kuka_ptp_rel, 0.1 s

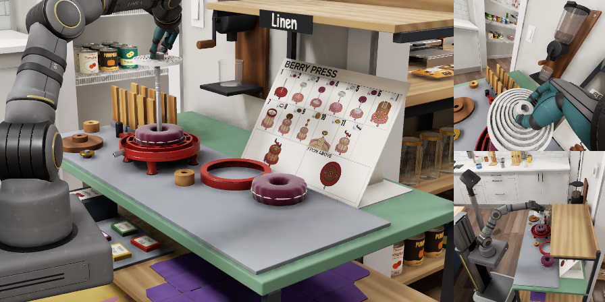R joints -66 34 -46 64 58 60 -11, 449 430 297, -28 37 -88, 80 60 0, 16, tips 14 19 104, 13 57 105, 5 38 53. Torso joints 494. Base. Camera -82 -1136 558, 40 87 -30, 91 -42 0

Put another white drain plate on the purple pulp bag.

PTP_REL {A1 -0.54, A2 -0.02, A3 0.08, A4 1.09, A5 -0.21, A6 -1.12, A7 -0.65}
GRIP(0.3)
